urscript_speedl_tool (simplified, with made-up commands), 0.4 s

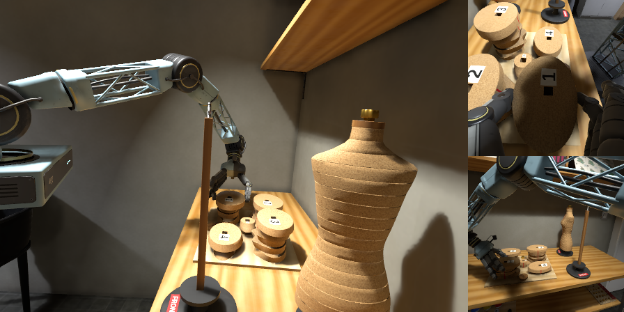R 10 351 1008, -3 70 -71, -100 0 3, 112, tips 0 -70 176, 30 108 169, 0 66 179, -30 107 171. Camera 449, 1 17 98, 100 -7 0

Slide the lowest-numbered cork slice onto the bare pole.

speedl(in_tool([0.161, 0.004, -0.082, 0.01, 0.00, -0.01]), a=5)
rq_move(92)
set_thumb([0.000, -0.016, 0.002])
set_index([0.000, -0.015, 0.007])
set_middle([0.000, 0.023, 0.006])
set_ring([0.000, -0.003, 0.002])
